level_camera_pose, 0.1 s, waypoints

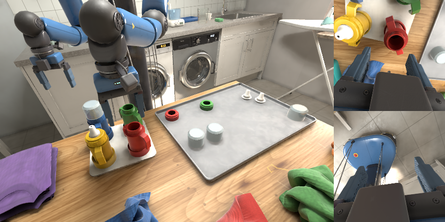R -458 277 610, 0 100 0, -100 0 -7, 94. L -127 260 350, 0 100 0, 92 0 38, 71. Base. Camera 423, -4 58 81, 100 7 0
R385569402500600500400500493094 L468565338500600500592500538071 B500500500

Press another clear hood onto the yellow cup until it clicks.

L491575342500600500572500569071 B501500500
